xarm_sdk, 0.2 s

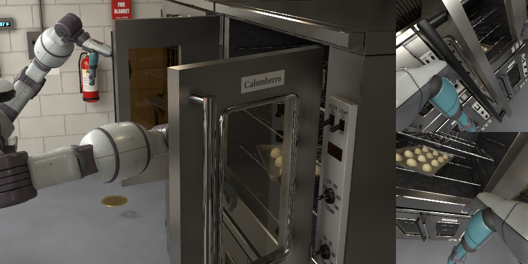R 712 -422 36, 2 26 -97, 95 -32 -6, 119, tips 21 -14 152, 30 130 154, 6 131 154. L 523 279 274, 17 -6 -98, -94 29 -18, 119, tips 21 14 152, 30 -130 154, 6 -130 154. Camera 294 -1818 705, 26 92 -30, 96 -27 0
right.set_servo_cartesian([712.5, -422.3, 36.1, -176.2, -14.4, 70.4])
right.set_gripper_position(850)
right.move_thumb(21.4, -13.8, 151.8)
right.move_index(29.9, 129.6, 153.6)
right.move_middle(5.7, 130.5, 154.3)
left.set_servo_cartesian([523.2, 279.1, 273.8, -169.5, -0.3, -107.4])
left.set_gripper_position(850)
left.move_thumb(21.5, 13.6, 151.9)
left.move_index(29.8, -129.6, 153.6)
left.move_middle(5.8, -130.1, 154.5)

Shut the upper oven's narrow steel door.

right.set_servo_cartesian([684.2, -445.6, 49.7, -173.4, -19.9, 63.6])
right.move_thumb(21.2, -13.5, 151.9)
right.move_index(30.0, 129.5, 153.6)
right.move_middle(5.6, 130.5, 154.4)
left.set_servo_cartesian([531.1, 221.6, 271.8, -169.8, -0.7, -108.4])
left.move_index(29.9, -129.6, 153.6)
